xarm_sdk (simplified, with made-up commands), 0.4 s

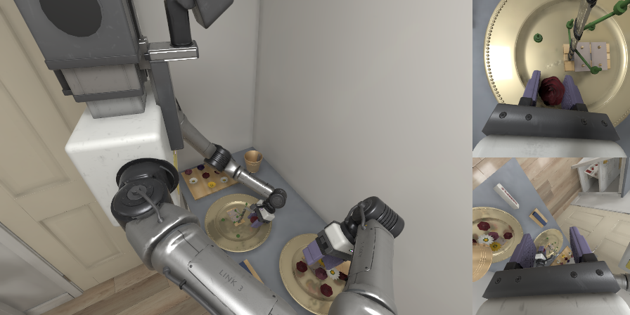R 413 -332 409, -58 2 -82, -81 11 58, 60. L 372 40 37, -64 -3 -76, -6 100 0, 37. Base. Camera 151 -542 975, 17 73 -66, 97 -23 0
right.set_servo_cartesian([413.4, -332.2, 409.3, 144.8, -2.6, -95.6])
right.set_gripper_position(545)
left.set_servo_cartesian([372.1, 40.0, 36.5, 179.9, -40.1, -176.8])
left.set_gripper_position(337)
base.move(0.0, 0.0, 0.0)

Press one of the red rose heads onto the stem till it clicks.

left.set_servo_cartesian([374.6, 36.0, 40.5, 179.8, -40.2, -176.7])
left.set_gripper_position(334)
base.move(0.1, 0.1, 0.0)
